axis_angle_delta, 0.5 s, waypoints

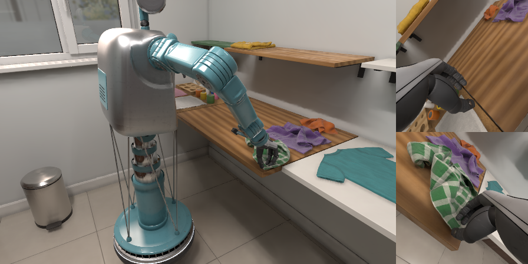R 344 -489 795, 0 0 -100, 100 1 0, 18, tips 15 30 124, 21 63 125, 4 62 125. L 387 235 1022, -3 0 -100, -97 26 3, 35, tips 15 -22 125, 21 -72 125, 4 -72 126. Base. Camera -303 -1104 1328, 44 80 -41, 87 -49 -2

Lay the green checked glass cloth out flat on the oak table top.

right position: -0.7 0.0 -0.2; rotation: 0.06 0.98 -0.21 0.3; gripper: 0.4; thumb: 0.0 0.7 0.0; index: 0.0 -0.9 0.0; middle: 0.0 -0.9 0.0
left position: 0.0 0.0 0.0; gripper: 3.5; thumb: 0.0 0.0 0.0; index: 0.0 0.0 0.0; middle: 0.0 0.0 0.0
base: 0.0 0.0 0.0
